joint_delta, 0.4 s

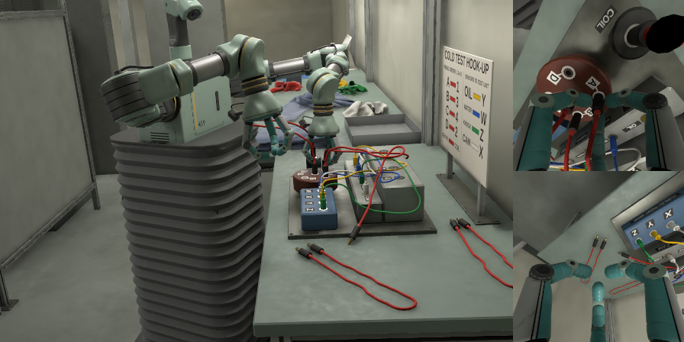R joints 111 56 -91 115 132 -116 48, 477 -289 227, 25 -4 -97, 63 77 13, 22, tips 0 -19 133, 16 9 132, -16 9 133. L joints 99 33 -101 117 121 -92 27, 431 108 87, 1 -7 -100, -13 99 -7, 21, tips 0 18 133, 16 -9 133, -16 -9 133. Torso joints 316. Base. Camera 1039 -1333 561, -48 82 -29, 87 48 -8

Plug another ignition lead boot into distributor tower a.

Rt500501500i499500500m500500500 L572507510492591469489503t500501500i502499499m497498501 B500500500
